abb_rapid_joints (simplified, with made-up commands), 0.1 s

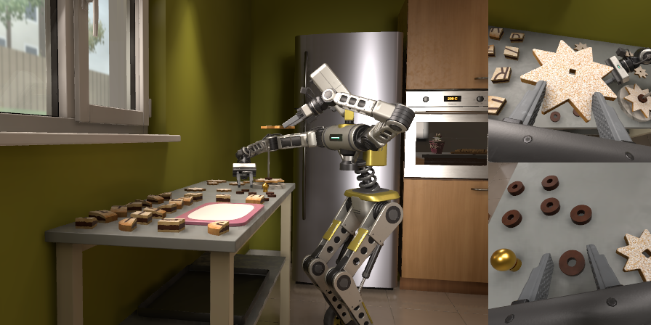R joints 81 46 -94 89 -58 41 -52, 530 -92 853, 20 74 -64, 96 -27 0, 45. L joints 135 73 -103 125 -78 50 19, 435 172 1124, 65 -55 -53, -65 -76 0, 61. Torso joints 320. Base. Camera 1254 1985 1072, -33 -94 -5, -95 33 1
T_ROB_R: MoveAbsJ [81.5,46.4,-93.9,88.6,-57.6,40.9,-52.2], v10, fine, tool0;
T_ROB_R: g_MoveTo 45.2;
T_ROB_L: MoveAbsJ [134.7,72.6,-103.3,125.2,-78.3,50.5,18.7], v10, fine, tool0;
T_ROB_L: g_MoveTo 60.5;
Set_torso [320.2];
Set_base [0.0,0.0,0.0];

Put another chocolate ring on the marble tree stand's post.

T_ROB_R: MoveAbsJ [79.4,45.7,-93.9,87.7,-57.9,39.7,-53.6], v150, fine, tool0;
T_ROB_R: g_MoveTo 42.2;
T_ROB_L: MoveAbsJ [134.8,72.6,-103.3,125.3,-78.3,50.4,18.7], v10, fine, tool0;
T_ROB_L: g_MoveTo 58.2;
